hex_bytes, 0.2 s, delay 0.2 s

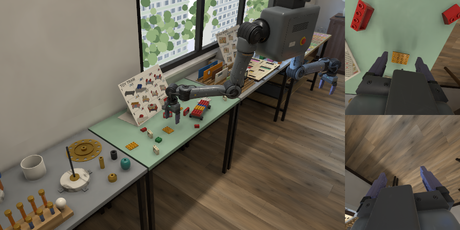R 1165 1003 1899, 0 100 0, 33 0 -94, 94. L 1 1007 1503, 0 100 1, 73 0 -69, 78. Base. Camera 1080, 0 54 84, 100 0 0

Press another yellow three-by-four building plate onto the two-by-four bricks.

8008008008008008000007AA7FC7FE7F97E68172CC800800800
